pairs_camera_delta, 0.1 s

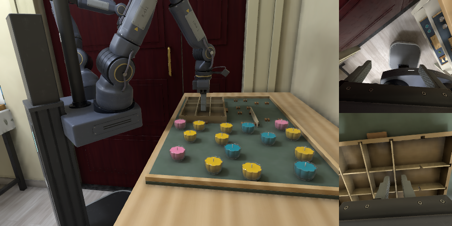R 146 -27 927, 5 95 32, -19 32 -93, 26. L -233 -315 1190, 5 95 32, 63 22 -74, 110. Base. Camera 1166, -5 -95 -32

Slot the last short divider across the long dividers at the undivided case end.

R: position x=+5 y=-28 z=-14 rotation rx=-0.1 ry=-3.2 rz=-1.5 | L: position x=-1 y=+0 z=+0 rotation rx=+0.0 ry=+0.0 rz=-0.1 | base forward=+0 left=+0 turn_left=+0.0
